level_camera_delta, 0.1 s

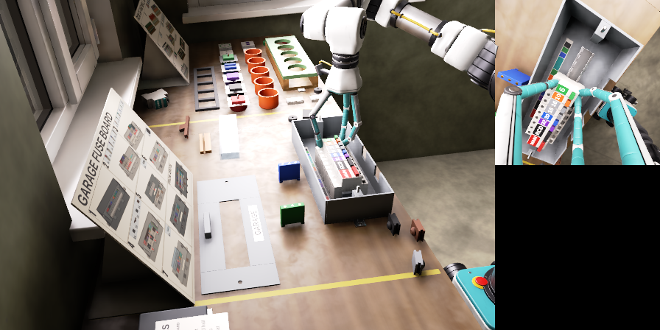R 201 599 976, 0 100 -2, 99 0 12, 29, tips 0 -50 200, 6 4 199, -5 4 200. Base. Camera 666, -3 56 83, 100 6 0

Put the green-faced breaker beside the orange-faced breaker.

R499495500500500499486t500507500i497493498m500499499 B500500500
